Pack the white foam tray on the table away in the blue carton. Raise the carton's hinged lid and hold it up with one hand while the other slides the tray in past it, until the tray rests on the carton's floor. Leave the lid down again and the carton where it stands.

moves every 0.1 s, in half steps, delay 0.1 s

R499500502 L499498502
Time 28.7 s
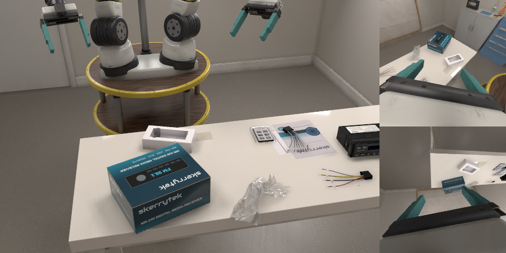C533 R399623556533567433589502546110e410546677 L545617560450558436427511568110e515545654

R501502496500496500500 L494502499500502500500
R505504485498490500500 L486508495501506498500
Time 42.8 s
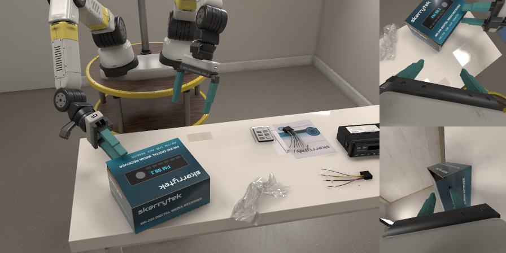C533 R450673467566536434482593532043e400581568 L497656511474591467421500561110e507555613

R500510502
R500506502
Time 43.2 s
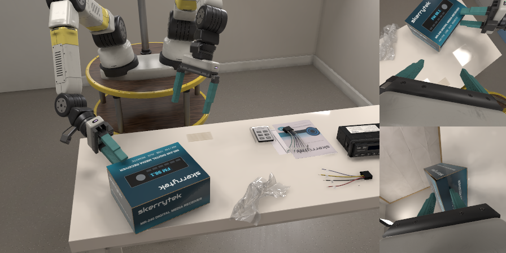C533 R450677467566536434482593532043e400583567 L497656511474591467421500561110e507555613

R500502502
R500502502
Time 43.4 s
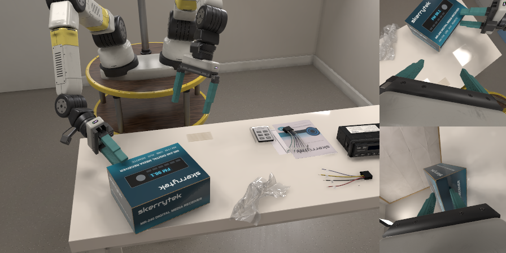C533 R450677467566536434482593532043e400583566 L497656511474591467421500561110e507555613

R500502502
R496502509
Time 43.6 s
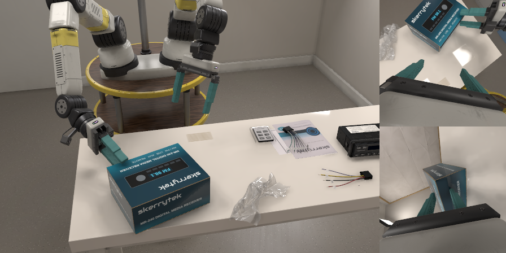C533 R450677467566536434482593532043e400583566 L497656511474591467421500561110e507555613

R490502519
R476496530
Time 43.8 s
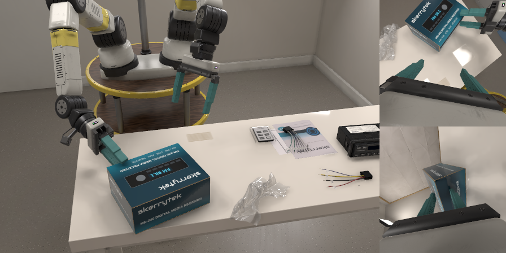C533 R450678467566536434482593532043e400583566 L497656511474591467421500561110e507555613

R464486537500500500537
R450468530
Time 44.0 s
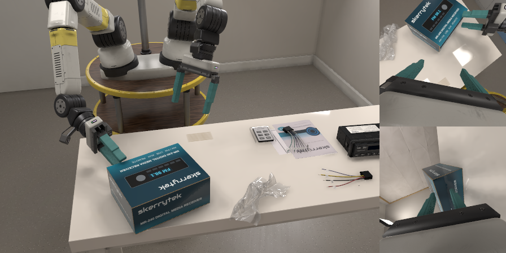C533 R448678470566536434482593532043e398582568 L497656511474591467421500561110e507555613

R444448515500498500540
R449436502500498500540
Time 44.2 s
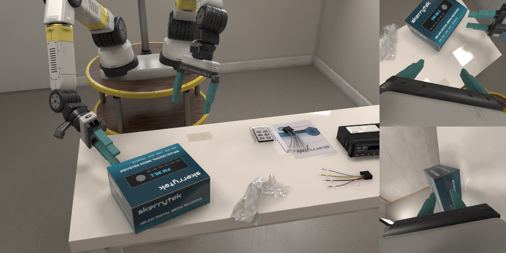C533 R442675473566536434482593532043e396579571 L497656511474591467421500561110e507555613

R457434494500500500540
R472448494500500500540
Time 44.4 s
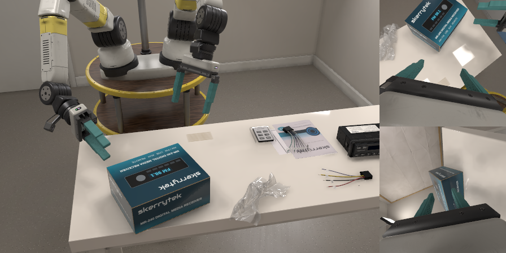C533 R436668474566536434482593532064e393575574 L497656511474591467421500561110e507555613

R483464496500500500526
R494482499
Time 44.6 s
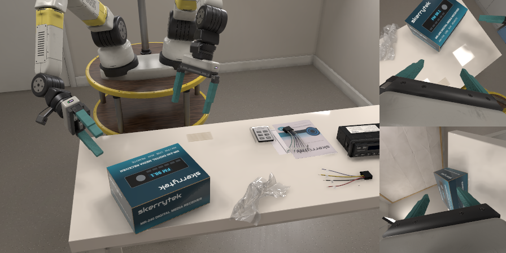C533 R433662473566536434481593532088e392572577 L497656511474591467421500561110e507555612

hold
R500498502
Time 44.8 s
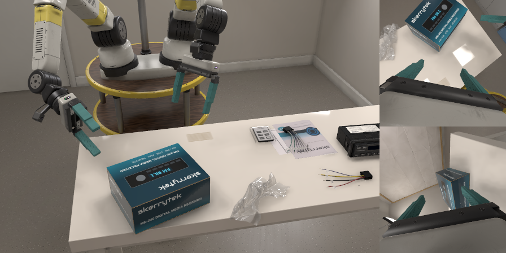C533 R432660472566536434481593533109e392571578 L497656511474591467421500561110e507555612

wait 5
L503498503
hold
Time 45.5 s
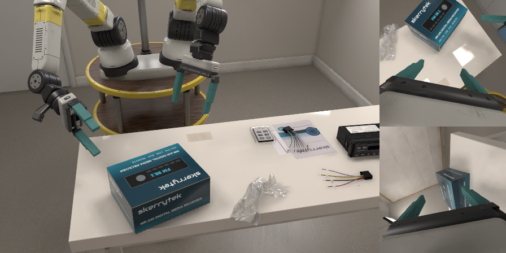C533 R432660472566536434482593532109e392571578 L497656511474591467421500561110e507555612

hold
L500498502
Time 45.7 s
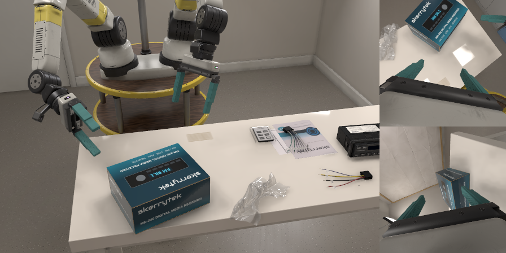C533 R432660472566536434482593532109e392571578 L497656511474591467421500561110e507555613

hold
hold
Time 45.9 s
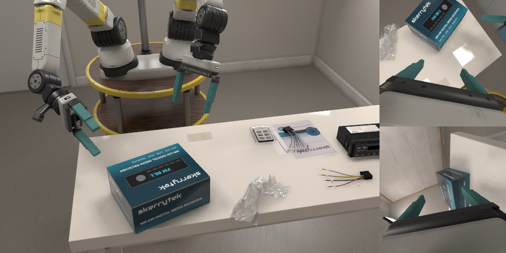C533 R432660472566536434482593532109e392571578 L497655511474591467421500561110e507555613

hold
hold
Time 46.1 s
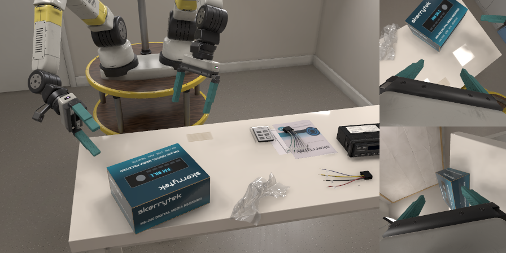C533 R432660472566536434482593532109e392571578 L497655511474591467421500561110e507555613

hold
hold
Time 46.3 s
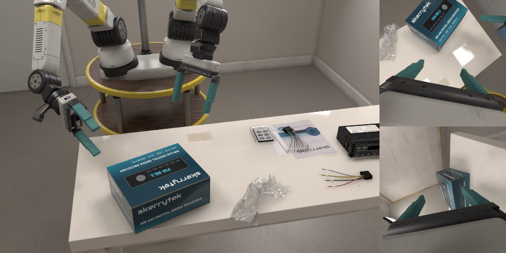C533 R432660472566536434482593532109e392571578 L497655511474591467421500561110e507555613

done
